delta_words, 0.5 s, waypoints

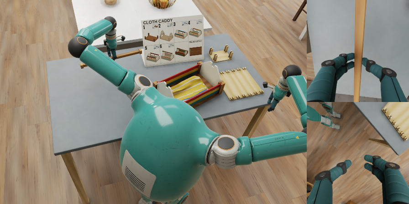R 634 1001 828, 2 100 4, 45 -4 89, 30, tips 0 -24 145, 12 23 146, -12 23 147. L -192 1059 1214, 0 100 1, 39 1 -92, 13, tips 0 16 145, 12 -14 146, -12 -14 146. Base. Camera 2090, 4 77 64, 100 -5 0

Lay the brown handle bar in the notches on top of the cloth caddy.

R right 0t500499500i500500500m500500500 L right 36 up 25 near 39 ccw 1 close 12t500484493i500512495m500511496 B500500500
